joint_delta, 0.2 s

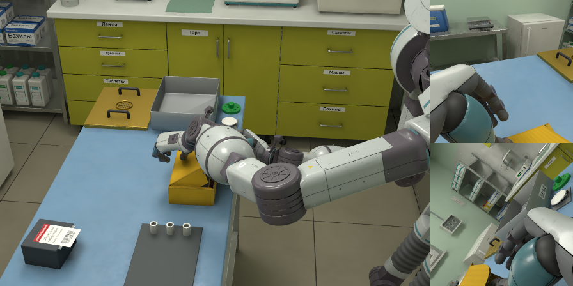R joints 9 12 -16 116 -63 -50 155, 666 -231 107, 98 17 -5, 17 -99 0, 25, tips 21 35 153, 30 80 155, 6 82 155. L joints 92 25 -94 88 45 -42 90, 806 -132 117, 1 -50 -87, -100 3 -3, 28, tips 21 -32 154, 30 -80 155, 6 -81 155. Torso joints 533. Base. Camera 511 1496 1247, 8 -83 -55, -100 -10 0

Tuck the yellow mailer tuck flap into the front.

R449554492562513531474499t500500500i500500500m500498500 L497500500500489501504501t499501500i500499500m500500500 B500500500
